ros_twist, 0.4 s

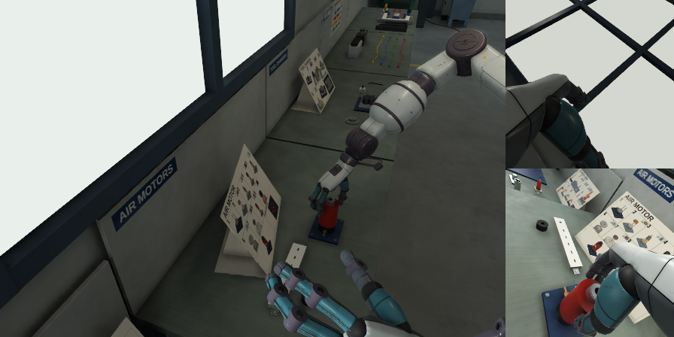R 656 -235 131, 1 0 -100, 69 72 1, 73, tips 21 11 153, 34 105 155, 9 105 155. L 570 455 602, 79 -59 17, -50 -77 -39, 119, tips 21 14 152, 30 -130 154, 6 -130 154. Base. Camera 524 792 1003, 32 -75 -58, -93 -37 -2

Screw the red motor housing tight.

right_twist: {linear: {x: 0.002, y: -0.002, z: -0.001}, angular: {x: -0.01, y: 0.00, z: 0.54}}
right_gripper: {position: 0.073}
right_thumb: {thumb_x: 0.000, thumb_y: 0.000, thumb_z: 0.000}
right_index: {index_x: 0.000, index_y: 0.000, index_z: 0.000}
right_middle: {middle_x: 0.000, middle_y: 0.000, middle_z: 0.000}
left_twist: {linear: {x: 0.000, y: 0.000, z: 0.000}, angular: {x: 0.00, y: 0.00, z: 0.00}}
left_gripper: {position: 0.119}
left_thumb: {thumb_x: 0.000, thumb_y: 0.000, thumb_z: 0.000}
left_index: {index_x: 0.000, index_y: 0.000, index_z: 0.000}
left_middle: {middle_x: 0.000, middle_y: 0.000, middle_z: 0.000}
cmd_vel: {linear: {x: 0.000, y: 0.000}, angular: {z: 0.000}}
